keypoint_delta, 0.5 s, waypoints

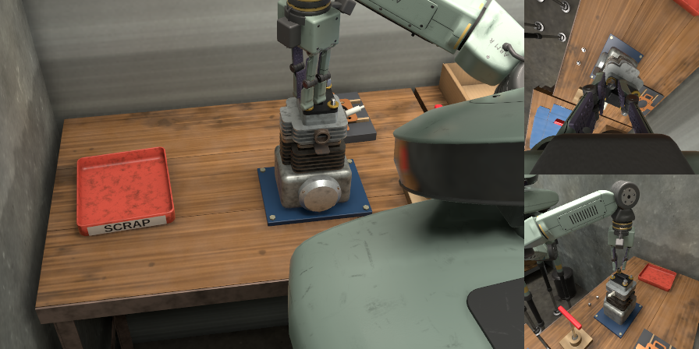R 60 594 871, 0 100 0, -60 0 80, 21. Base. Camera 846, -1 66 75, 100 2 0

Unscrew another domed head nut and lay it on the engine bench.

R501505500488500517512500484 B500500500
